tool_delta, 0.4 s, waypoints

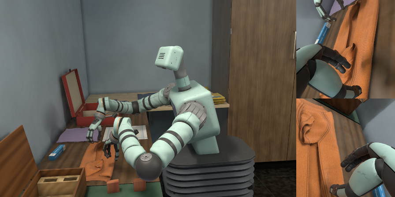R -302 540 1355, 1 100 -1, -62 0 -79, 36, tips 12 15 104, 18 63 105, 4 64 106. L -185 545 1151, 0 100 0, 74 1 -67, 36, tips 13 -15 104, 18 -64 105, 3 -64 105. Base. Camera 625, -1 23 97, 100 3 0

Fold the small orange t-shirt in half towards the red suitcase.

R569616501500500446501t500500500i500500500m500500500 L477506507500500546500t500500500i500500500m500501500 B500500500
